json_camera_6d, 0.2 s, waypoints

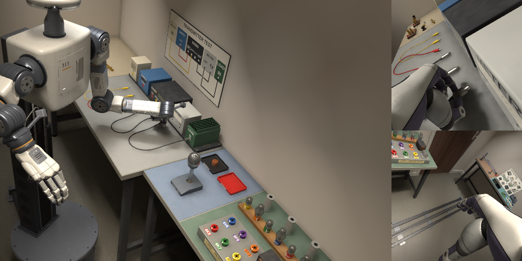R -416 160 1093, -17 80 58, 90 37 -24, 96, tips 15 -12 123, 21 106 124, 4 106 125, -13 107 122, -28 104 102. L -188 -37 2128, -3 70 71, 51 63 -59, 2, tips 18 -34 106, 18 -57 109, 6 -45 62, -10 -43 55, -22 -42 50. Base. Camera 1270, 17 -80 -58
{"right": {"position": [-0.416, 0.160, 1.093], "rotation": [0.406, -0.481, 0.777, 0.898, 0.369, -0.241], "gripper": 0.096, "thumb": [0.015, -0.012, 0.123], "index": [0.021, 0.106, 0.124], "middle": [0.004, 0.106, 0.125], "ring": [-0.013, 0.107, 0.122], "little": [-0.028, 0.104, 0.102]}, "left": {"position": [-0.188, -0.037, 2.128], "rotation": [0.862, -0.342, 0.375, 0.507, 0.628, -0.591], "gripper": 0.002, "thumb": [0.018, -0.034, 0.106], "index": [0.018, -0.057, 0.109], "middle": [0.006, -0.045, 0.062], "ring": [-0.010, -0.043, 0.055], "little": [-0.022, -0.042, 0.050]}, "base": [0.000, 0.000, 0.000]}

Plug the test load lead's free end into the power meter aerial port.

{"right": {"position": [-0.416, 0.160, 1.093], "rotation": [0.406, -0.481, 0.777, 0.898, 0.368, -0.241], "gripper": 0.096, "thumb": [0.015, -0.012, 0.123], "index": [0.021, 0.106, 0.124], "middle": [0.004, 0.106, 0.125], "ring": [-0.013, 0.107, 0.122], "little": [-0.028, 0.104, 0.102]}, "left": {"position": [-0.200, -0.010, 2.143], "rotation": [0.861, -0.369, 0.350, 0.509, 0.625, -0.592], "gripper": 0.000, "thumb": [0.019, -0.047, 0.099], "index": [0.022, -0.041, 0.098], "middle": [0.006, -0.045, 0.062], "ring": [-0.010, -0.044, 0.056], "little": [-0.022, -0.042, 0.051]}, "base": [0.000, 0.000, 0.001]}
